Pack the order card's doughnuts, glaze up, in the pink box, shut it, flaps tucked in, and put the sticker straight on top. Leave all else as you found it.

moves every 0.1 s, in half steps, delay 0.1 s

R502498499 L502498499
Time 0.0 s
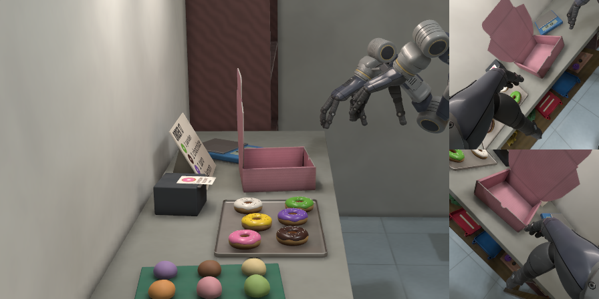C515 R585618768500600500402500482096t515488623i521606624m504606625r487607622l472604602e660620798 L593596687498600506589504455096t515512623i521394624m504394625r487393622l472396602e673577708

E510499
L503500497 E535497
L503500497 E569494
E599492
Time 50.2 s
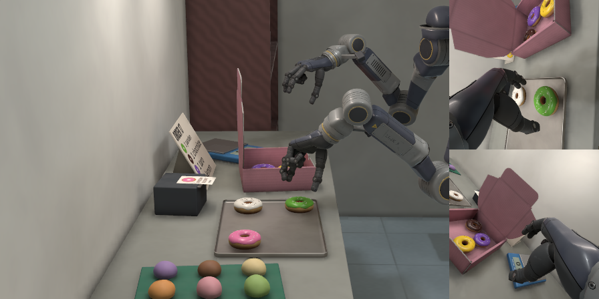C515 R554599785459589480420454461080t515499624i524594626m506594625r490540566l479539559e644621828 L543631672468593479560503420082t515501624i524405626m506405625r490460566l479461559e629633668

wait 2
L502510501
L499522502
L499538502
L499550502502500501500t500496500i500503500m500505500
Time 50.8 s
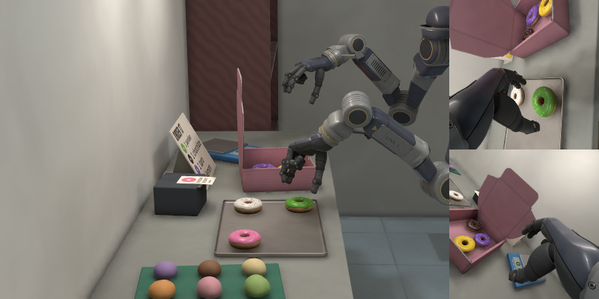C515 R554599785459589480420454461080t515499624i524594626m506594625r490540566l479539559e644621828 L542634673468593479560503420082t515501624i524405626m506405625r490460566l479461559e630634668

L501550502t500495500i500504500
L502542501500500500500t500491500i500508500m500509500
L502528499t500488500i500511500m500512500
L502514499t500489500i500511500
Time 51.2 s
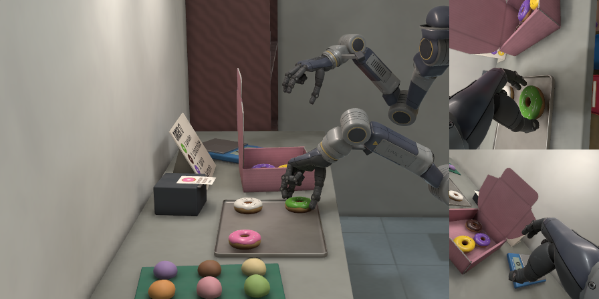C515 R554599784459589480420454461080t515499624i524594626m506594625r490540566l479539559e644621828 L542645673468593480560503420069t515495624i524411626m506412625r490460566l479461559e636636669

Lt500499500i500499500m500501500
Lt501495500i500498500m500501500r500500499l500500499
Lt501493500r500500497l501500497
Lt501493500i499502500m500504500
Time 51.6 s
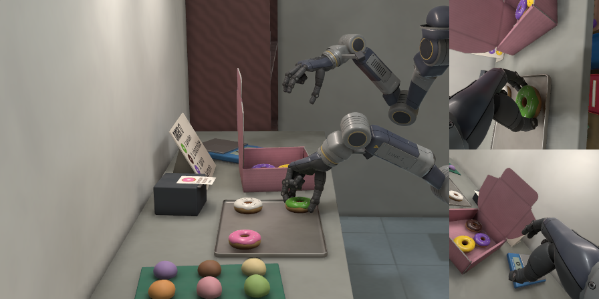C515 R554599785459589480420454461080t515499624i524594626m506594625r490540566l479539559e644621828 L542646673468593480560503420065t515493624i524414626m506414625r490460566l479461559e637637670

Lr500500497
Li500503500m500505500r500500497l500500498
Lt500494500l500500498
L501494498r500500497l500500498
L501482498
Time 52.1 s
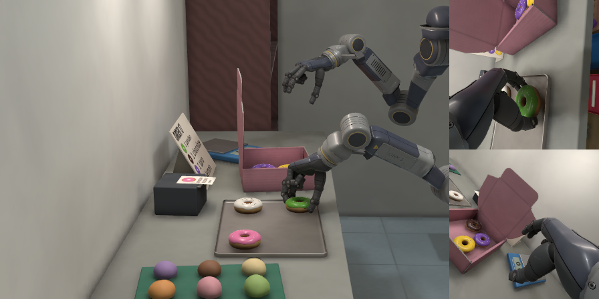C515 R554599785459589480420454461080t515499624i524594626m506594625r490540566l479539559e644621828 L542646673468593480560503420062t515492624i524415626m506415625r490460561l479461555e636637669

L501458498r500499498l500499498
L502438501
L502434501t500493500m500505499
L502442501i499502500r500498499l500499499e462484501
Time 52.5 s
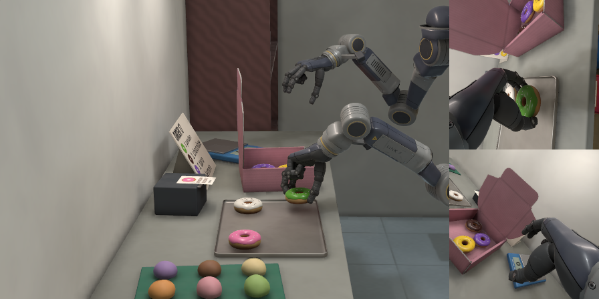C515 R554599784459589480420454461080t515499624i524594626m506594625r490540566l479539559e644621828 L542636673468593480560503420061t515491624i524415626m506415626r490459559l478460553e630634668

L502462499
L502484499
hold
hold
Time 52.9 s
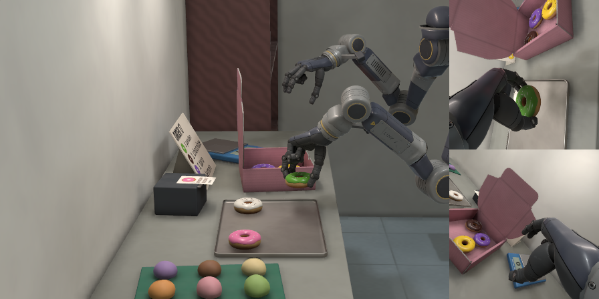C515 R554599785459589480420454461080t515499624i524594626m506594625r490540566l479539559e644621828 L542629673468593480560503420061t515491624i523415626m506415625r490458558l478459552e627633669

hold
L504496516
L508490536500498500500
L514484563500496500500
L519480587500496500500
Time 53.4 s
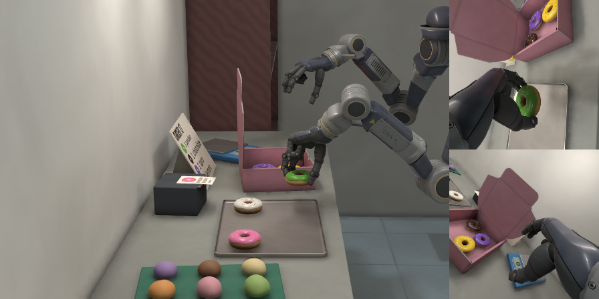C515 R554599784459589480420454461080t515499624i524594626m506594625r490540566l479539559e644621828 L543628677469593480561503421060t515491625i523416626m506415625r490458558l478459552e627633670

L520478600500496500500
L517478603500496500500
L505482602500496500500
L493490600502496501500
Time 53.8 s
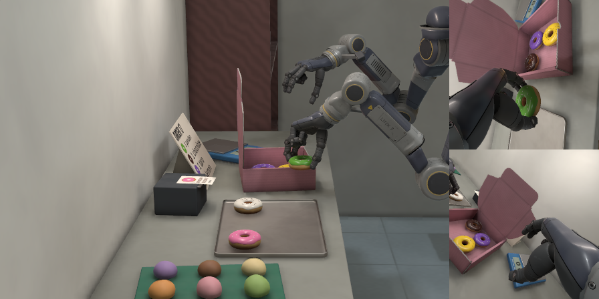C515 R554599785459589480420454461080t515499624i524594626m506594625r490540566l479539559e644621828 L546624701469593478564503423060t515491625i523416626m506415625r490458558l478459552e625632677

L479496598502494501500
L470504593
L473518575499498502500
L482532553499498502500
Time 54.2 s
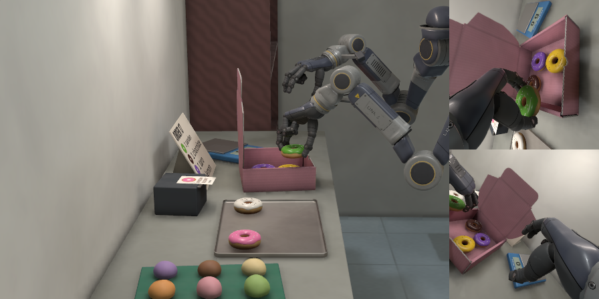C515 R554599785459589480420454461080t515499624i524594626m506594625r490540566l479539559e644621828 L541624722470593477566503425060t515491625i523416626m506415625r490457558l478459552e620628684

L492550527502498501500
L498566508t499494500i501502500
L501570498
L501564496
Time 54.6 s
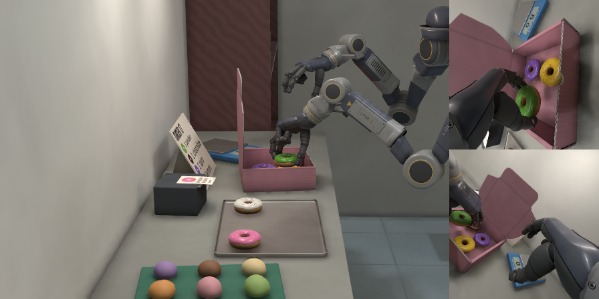C515 R554599785459589480420454461080t515499624i524594626m506594625r490540566l479539559e644621828 L539634727471593477567503426060t515491625i523416626m506415625r490457558l478459552e623630684

L502548499
L502528499t500496500i500501500m500504500
L502514499t500499500m500501500
Lt500501500i500499500m500499500
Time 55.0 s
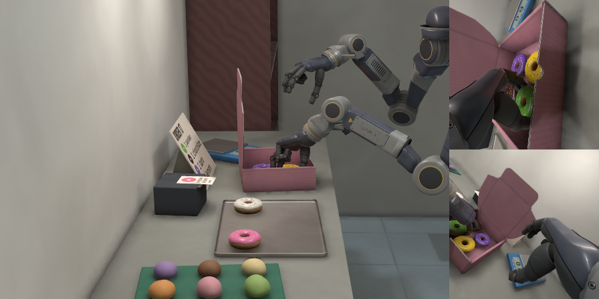C515 R554599785459589480420454461080t515499624i524594626m506594625r490540566l479539559e644621828 L539646727471593477567503426060t515491625i524416626m506415625r490457558l478459552e628633682

Lt500502500i500497500m500498500
Lt500503500i500496500m500496500
Lt500504500i500495500m500495500
Lt500505500i500496500r500502503l501502502
Lm500497500r500502504l501502503
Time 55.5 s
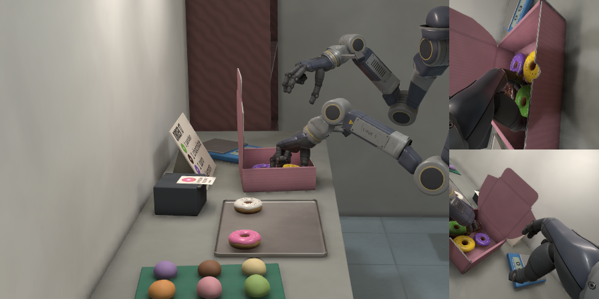C515 R554599785459589480420454461080t515499624i524594626m506594625r490540566l479539559e644621828 L539646727470593477567503426069t515495625i524411626m506411625r490458558l478459552e628633682

Lr500500504l500501506
Lr500500504
hold
Li499499500
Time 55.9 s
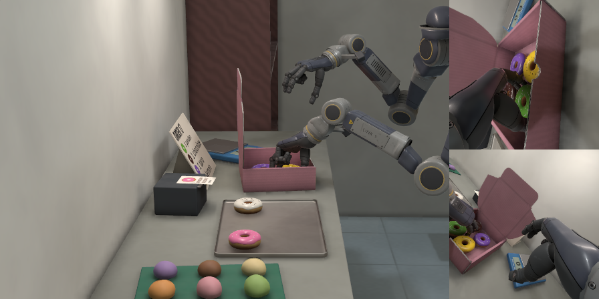C515 R554599785459589480420454461080t515499624i524594626m506594625r490540566l479539559e644621828 L539646727470593477567503426074t515498625i524410626m506409625r490459563l478461558e628633682

Lr500500502l501500501
hold
hold
Lr500501501
L501498496
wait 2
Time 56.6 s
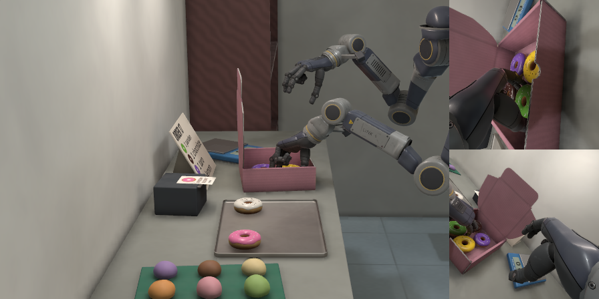C515 R554599785459589480420454461080t515499624i524594626m506594625r490540566l479539559e644621828 L539646727470593477567503426074t515498625i523409626m506409625r491460566l479461559e628633682

hold
R493488488502504501500t500509500i500492500m500492500
R480474475506508502500t500512500i500489500m500488500 L502498499
R465458458510512503500t500512500i500489500m500488500 L502492499
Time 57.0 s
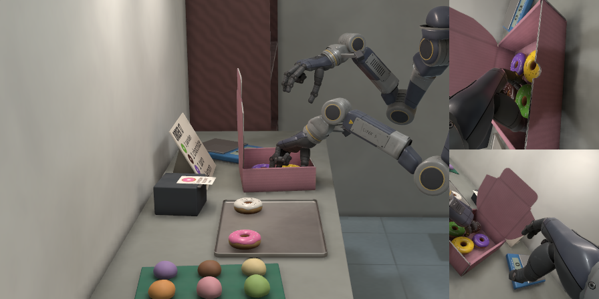C515 R552597783458589482419455462072t515503624i524590626m506591625r490540566l479539559e642620829 L539646727470593477567503426074t515498625i523409626m506409625r491460566l479461559e628633682

R452444444513516504500t500511500i500489500m500488500 L502480499
R444434435515520507500t500511500i500489500m500488500 L501454498
R441432432515522507500t500510500i500488500m500488500 L501432496t500497500i500502500m500504500
R441430432513522506500t500509500i500494500m500495500 L500418494504500499500t500489500i500510500m500512500
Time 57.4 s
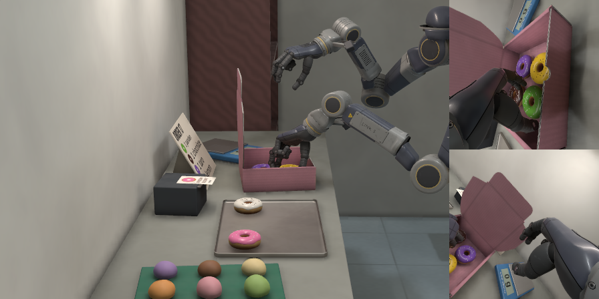C515 R539583770454589499416456469040t515519624i524574626m506573625r490540566l479539559e614601830 L539637727470593477567504426074t515498625i523409626m506409625r491460566l479461559e624631683

R443430433513520506500t500502500i500494500m500495500e393402447 L498418491509498498500m500512500
R443430433515520507500t500503500e406402436 L495436482518496497500t500489500i500510500m500512500
R441434432515520507500t500500499i500498500m500499500e420406426 L492460472527494494500t500491500i500509500m500505500
R441442434513518506500t500508499i499496499m500496499r500500499l500500499 L487476467532492491500t500498500i500505500m500505500
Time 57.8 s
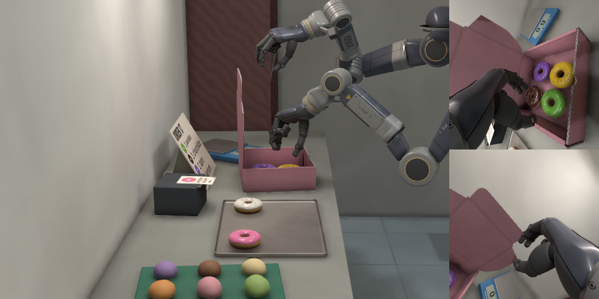C515 R526568756452586515413455478031t515523624i524569626m506569625r490540566l479539559e593580816 L538623724473596489569511429048t515485625i523421626m506423625r491460566l479461559e619627684

R441456438511516503500t500503500i500499500m500499500r500500501l500499500 L486482464534492491500t500498500i500505500
R440482450508510502500t500505499i500496499m500497499r501500500 L486484464536492492500m500501500
R441508461503504503500t500499500i500501500m500501500r500500501l500500501 L485486466536492490500t500494499i500504499m500502499r500500498l500500499
R453518475501502502500i500501500 L486490469536492490500t500499500i500501500m500501500r499500500l500501500
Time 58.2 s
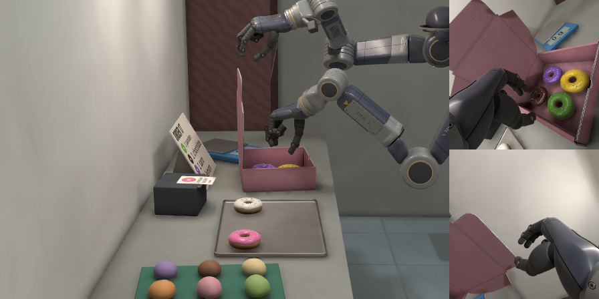C515 R512563745452584524412455483023t515528623i524566625m506567625r490540566l478539560e585570801 L534620717480597514575524438042t515482625i523426626m506425625r491460566l479461559e618627681

R469518486t500498501 L487492473536492492500t500498500i500499500m500501500
R487510494 L489502480536490492500m500499500r500500501l500500501
L491510487534490491500
L494514494530494492500
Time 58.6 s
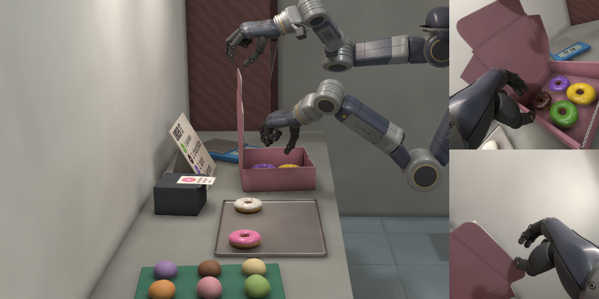C515 R508565743452584525412455483027t515526624i523568625m506568625r490540566l478539560e584571798 L532620714485591538581534451040t515481625i523425626m506426625r490460566l479461560e620629680

L495512496525496495500
L497508497513496498500
L500502500504498499500
hold
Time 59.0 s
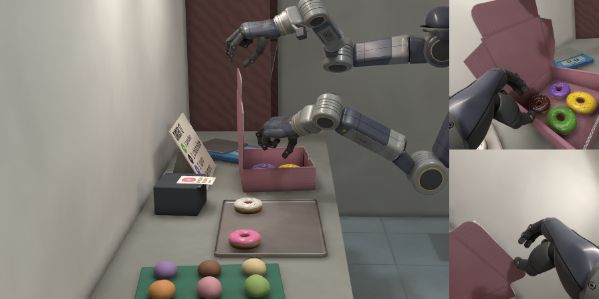C515 R508565743452584524412455483027t515526624i523568625m506568625r490540566l478539560e585571798 L530622714486586548583537457041t515481625i523425626m506425625r490460566l479461560e622630680

hold
L502498501500500500500
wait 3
R502498501
R501498502
hold
hold
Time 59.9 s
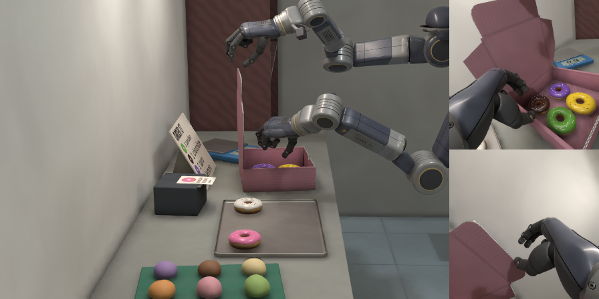C515 R507565743452584524412455483027t515526624i523568625m506568625r490540566l478539560e585571799 L530622714486586549583537457041t515481625i523425626m506425625r490460566l479461560e622630680

hold
R504508501 L502504501506498500500
R503520503e503508509 L500512500513496498500
R501532502 L501522498520496496500
R502540501 L499528498525494495500
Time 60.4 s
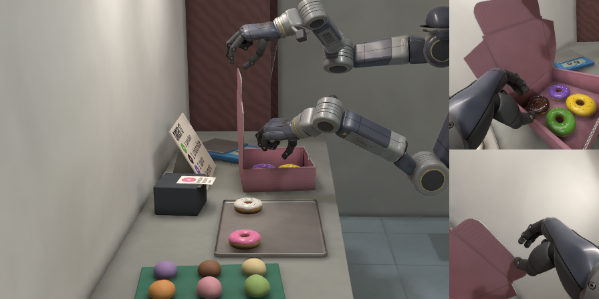C515 R507569744452584524412455483027t515526624i523568625m506568625r490540566l478539560e585573800 L530623714487583554584539461041t515481625i523425626m506425625r490460566l479461560e624631680

R502536501 L499530498520496496500
R502524501 L501528498514498496500
R502512501 L502520501507498498500
L502514501t499501500
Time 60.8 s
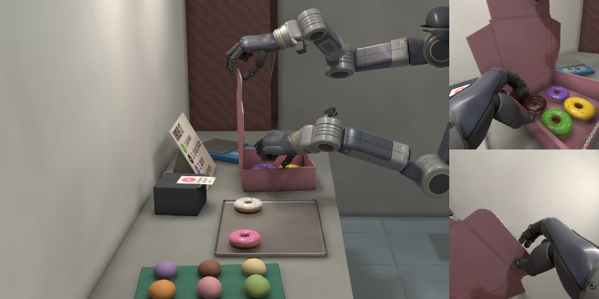C515 R507576744452584524412455483027t515526624i523568625m506568625r490540566l478539560e586577801 L530629714488575565586541469039t517479624i523425626m506425625r490460566l479461560e628633680

R502500501
Rt500505500i500496500m500497500 Lt497504500
Rm500496500 L501510504
Rt500505500i500495500m500496500 Lt495505501
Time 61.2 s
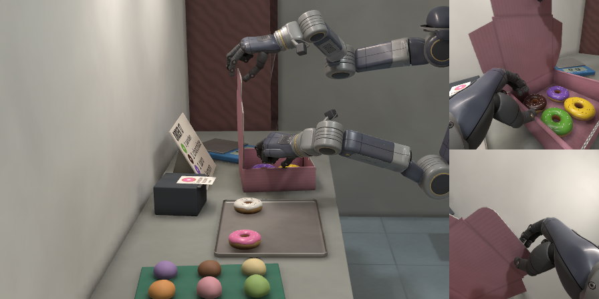C515 R508576744452584524413455483023t515528624i524566625m506567625r490540566l478539560e586577801 L530629714487575565586540470038t518478624i523425626m506425625r490460566l479461560e628633680

Rt500505500i500495500m500496500 Lt494506501
Rt500504500i500495500m500496500
Rt500504500i500495500m500496500 Lt493507501
Rt500504500i500495500m500496500
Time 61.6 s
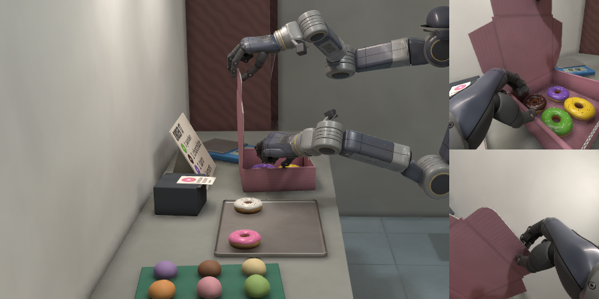C515 R508576744452584524413455483012t515534624i524560625m506562625r490540566l478539560e586577801 L530629714487575565586540470038t518478624i523425626m506425625r490460566l479461560e628633680

Rt500505500i500495500m500496500 Lt493508501
Rt500505500i500495500m500496500 Lt492508500
Rt500505500i500495500m500496500
Rt500500499i500499499m500496500 Lt492509500
